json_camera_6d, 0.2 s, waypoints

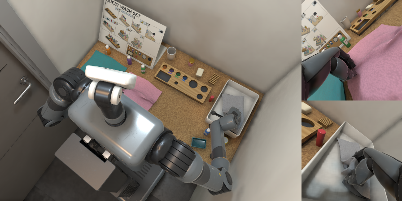R 446 97 1443, 0 36 93, 69 -68 27, 46, tips 17 19 123, 27 80 125, 6 83 125, -15 76 121. L -152 -96 1526, -1 36 93, -62 73 -29, 8, tips 17 -35 123, 24 -58 124, 6 -61 124, -13 -55 121. Base. Camera 1408, 0 -36 -93
{"right": {"position": [0.446, 0.097, 1.443], "rotation": [-0.728, -0.639, 0.247, 0.686, -0.678, 0.265], "gripper": 0.046, "thumb": [0.017, 0.019, 0.123], "index": [0.027, 0.080, 0.125], "middle": [0.006, 0.083, 0.125], "ring": [-0.015, 0.076, 0.121]}, "left": {"position": [-0.152, -0.096, 1.526], "rotation": [0.787, 0.577, -0.219, -0.617, 0.733, -0.288], "gripper": 0.008, "thumb": [0.017, -0.035, 0.123], "index": [0.024, -0.058, 0.124], "middle": [0.006, -0.061, 0.124], "ring": [-0.013, -0.055, 0.121]}, "base": [0.000, 0.000, 0.000]}

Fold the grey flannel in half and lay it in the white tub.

{"right": {"position": [0.445, 0.090, 1.432], "rotation": [-0.697, -0.668, 0.259, 0.717, -0.649, 0.254], "gripper": 0.045, "thumb": [0.017, 0.019, 0.123], "index": [0.027, 0.079, 0.125], "middle": [0.006, 0.082, 0.125], "ring": [-0.015, 0.075, 0.120]}, "left": {"position": [-0.153, -0.094, 1.529], "rotation": [0.788, 0.575, -0.220, -0.616, 0.731, -0.293], "gripper": 0.010, "thumb": [0.017, -0.034, 0.123], "index": [0.025, -0.059, 0.124], "middle": [0.006, -0.060, 0.124], "ring": [-0.014, -0.055, 0.121]}, "base": [0.000, 0.000, 0.000]}
